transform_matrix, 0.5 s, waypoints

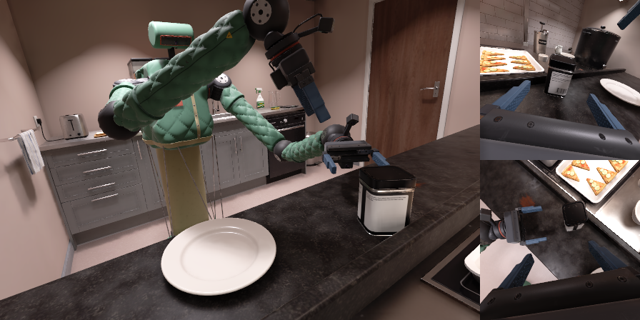R 1049 2 232, 26 36 -90, 82 -57 1, 106. L 1064 134 83, 80 -58 -15, -59 -81 1, 110. Camera 1401 -376 290, -84 46 -28, 50 86 -9
right matrix: 0.507 0.823 0.255 1.049 0.742 -0.567 0.357 0.002 0.439 0.008 -0.898 0.232; gripper: 0.106
left matrix: 0.126 -0.588 0.799 1.064 -0.078 -0.809 -0.583 0.134 0.989 0.011 -0.147 0.083; gripper: 0.110

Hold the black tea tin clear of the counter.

right matrix: 0.525 0.818 0.234 1.071 0.750 -0.575 0.326 0.028 0.402 0.004 -0.916 0.224
left matrix: 0.115 -0.577 0.809 1.084 -0.078 -0.817 -0.572 0.123 0.990 0.003 -0.139 0.068
